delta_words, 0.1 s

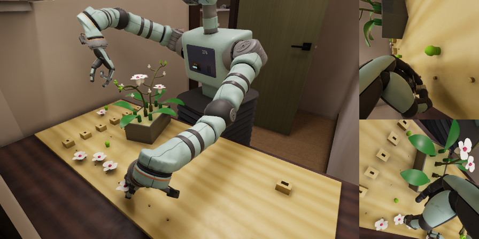R -302 228 700, -38 76 -53, 74 59 32, 17, tips 13 19 105, 12 61 105, 6 36 62. L -159 437 383, -53 84 -10, 18 0 -98, 4, tips 15 -25 91, 16 -47 92, 5 -37 58. Base. Camera 474, -1 49 87, 100 3 0

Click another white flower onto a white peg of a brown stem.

R right 0 open 1t500500500i500500500m500500500 L up 10 tipaway 0 close 4t500496498i501504498m500500498 B500500500
